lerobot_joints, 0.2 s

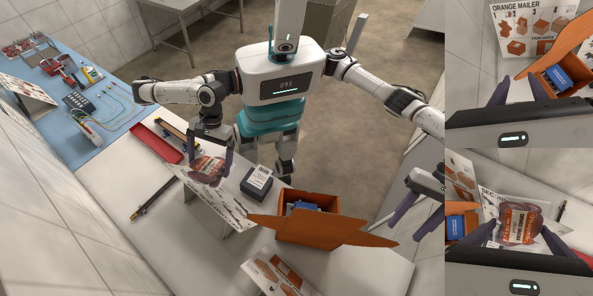R joints 140 67 -109 121 -81 104 85, 401 -352 355, 29 -22 -93, -58 -81 1, 125. L joints 88 23 -54 50 -102 83 -24, 705 154 315, 38 -42 -82, -74 -67 0, 50. Torso joints 386. Base. Camera 791 -305 975, -59 2 -81, 17 98 -11
{"right_j1.pos": 140.3, "right_j2.pos": 66.8, "right_j3.pos": -109.0, "right_j4.pos": 120.6, "right_j5.pos": -81.3, "right_j6.pos": 103.7, "right_j7.pos": 84.6, "right_grip.pos": 97, "left_j1.pos": 87.6, "left_j2.pos": 22.5, "left_j3.pos": -53.6, "left_j4.pos": 50.3, "left_j5.pos": -101.5, "left_j6.pos": 83.4, "left_j7.pos": -24.1, "left_grip.pos": 39, "t1.pos": 385.7, "forward.pos": 0.0, "left.pos": 0.0, "turn_left.pos": 0.0}

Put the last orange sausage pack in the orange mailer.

{"right_j1.pos": 137.4, "right_j2.pos": 59.2, "right_j3.pos": -109.0, "right_j4.pos": 122.4, "right_j5.pos": -79.2, "right_j6.pos": 98.3, "right_j7.pos": 91.9, "right_grip.pos": 90, "left_j1.pos": 87.6, "left_j2.pos": 22.5, "left_j3.pos": -53.6, "left_j4.pos": 50.3, "left_j5.pos": -101.5, "left_j6.pos": 83.4, "left_j7.pos": -24.1, "left_grip.pos": 39, "t1.pos": 385.4, "forward.pos": 0.0, "left.pos": 0.0, "turn_left.pos": 0.0}
